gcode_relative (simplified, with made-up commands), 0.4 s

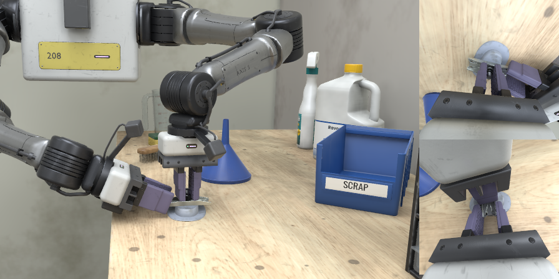R 565 219 27, -9 91 -39, 99 10 0, 26. L 559 262 37, 0 0 -100, 19 -98 0, 13. Camera 1316 222 277, -98 10 -19, 10 99 2

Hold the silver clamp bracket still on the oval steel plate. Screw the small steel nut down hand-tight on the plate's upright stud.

T1 G91 G1 X0.0 Y0.0 Z0.0 A0.0 B0.0 C0.0 S21.6
T2 G91 G1 X0.0 Y0.0 Z0.0 A0.2 B0.1 C-51.4 S9.2
